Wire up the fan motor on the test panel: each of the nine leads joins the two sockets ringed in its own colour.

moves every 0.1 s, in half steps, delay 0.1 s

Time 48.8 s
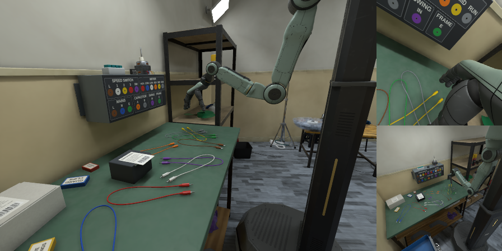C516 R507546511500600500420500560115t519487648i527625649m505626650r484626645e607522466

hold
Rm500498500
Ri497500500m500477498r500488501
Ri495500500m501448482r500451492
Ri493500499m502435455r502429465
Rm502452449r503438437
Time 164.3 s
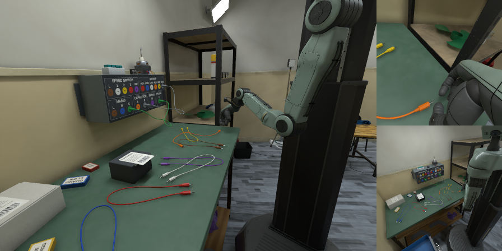C516 R555581527473596491486506599007t522538629i524575631m508553589r487549580e610553429

R512500494499554502500
R512502494500554500500
R512502494501554498500
R511502496504554498500
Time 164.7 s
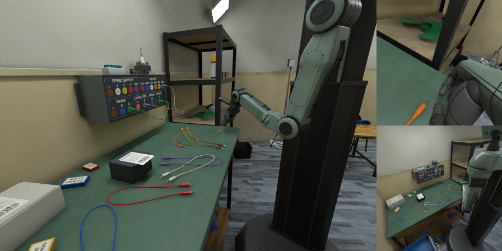C516 R558581526470595503528506596007t522538629i524575631m508553589r487549580e610554423

R511502496506552499500
R511502496506552502500
R510500497508554503500
R510500497508554503500
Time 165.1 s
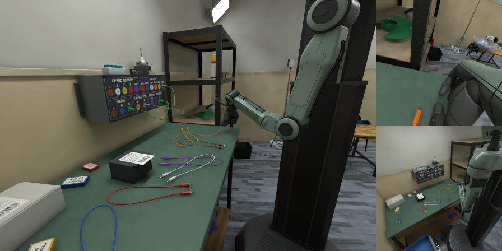C516 R561581526474595519564502577007t522538629i524575631m508553589r487549580e608554422

R510502497508552503500
R511502496508552503500
R509502494508552503500
R509504492506552502500
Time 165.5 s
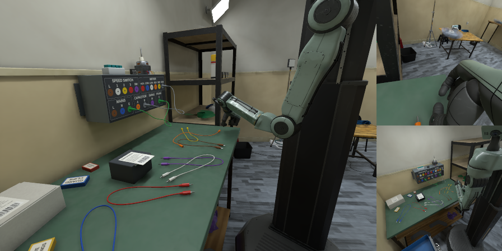C516 R563582526482592534589501546007t522538629i524575631m508553589r487549580e603553425

R506504492506548502500
R506504492504540501500
R505502494503530500500
R504500495501516498500
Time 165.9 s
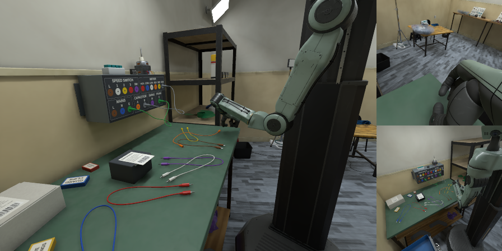C516 R566582525494590543599500514007t522538629i524575631m508553589r487549580e597551430

hold
R500500500
hold
R494500501500502500500t500498500i500502500
R470506497500508500500
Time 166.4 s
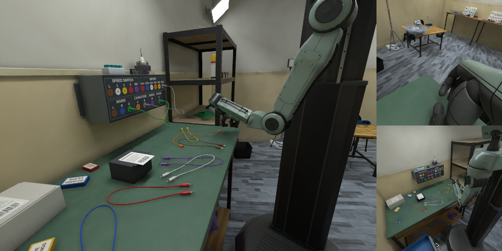C516 R566582524496590544600500509007t522538629i524575631m508553589r487549580e596550431

R440512492500514500500
R422514491500520500500
R420514492499520502500
R450524497499514502500
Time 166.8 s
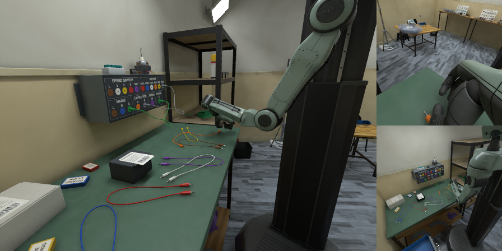C516 R555584523501590544600499499010t522536629i524577631m508553589r487549580e586546436

R483536502
R501532506
R503520502
hold
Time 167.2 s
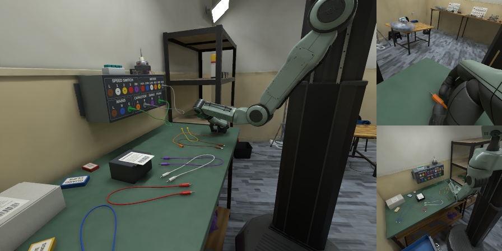C516 R548591523504590544600500493010t522536629i524577631m508553589r487549580e580542440

hold
hold
Rt500501500i500498500
Rt500505500i500495500
hold
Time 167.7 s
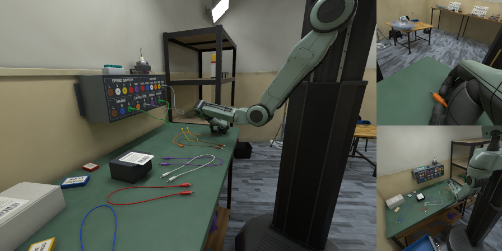C516 R548592523503590544600500493010t522536628i524577631m508553589r487549580e580543440

Ri501495500
Ri501495500
Ri501495500
Rt500497500i500499499
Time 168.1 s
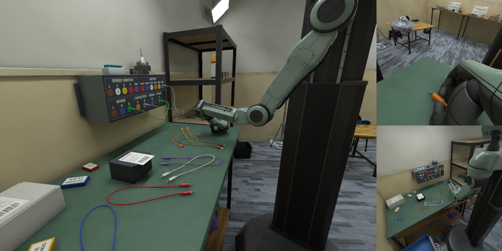C516 R548592523503590544600500493002t523540628i524571631m508553589r487549580e581543440

Rt500500499i500499498m500500498r500500498
Rt500502498i500497497m500499496r500500496
hold
Rt500505499i501495499m500500496r500500496
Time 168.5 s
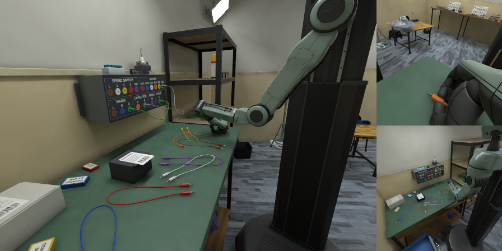C516 R549592523503590544600500493002t523540628i524569629m508553588r487549578e581543440

R500500500t500502500i500497500m500500496r500500497
Rt500501501i500499501m500500496r500500497
Rm500500496r500501497
hold
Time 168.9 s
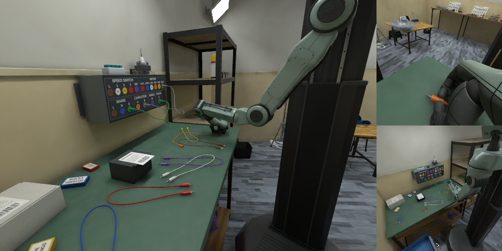C516 R549592523503590544600500493000t522541628i525567630m508552583r487549573e581543440

R500498500t501502499i501498499
R495482496500498500500t501505498i501495498m500501498r500501498
R485466493500494500500m500501497r500501498
R462458481500486503500t500504499r500501497
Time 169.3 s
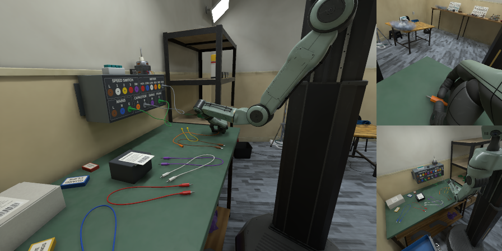C516 R548590523503590544600500494000t523541628i525567630m508553580r487550571e581543440

R440460467501476506500m500501498r500501498
R428462455502472504500r500501498
R426460449502470504500t501506498i501495498m500500499
R426460446501468506500t501504498i501496498m500500499
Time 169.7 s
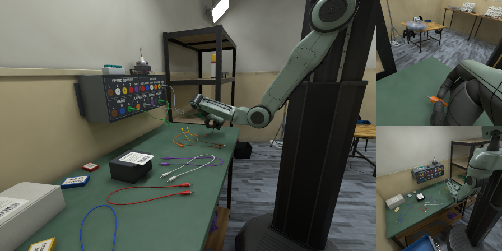C516 R536581516493590544600503509000t522541628i525567630m508554577r486551568e579544435

R427462444501468506500t501505498i501495498
R430460444501470506500t501506497i501494497
R431460442501472506500t501507497i501493496
R431460442502472504500t501506497i501494496
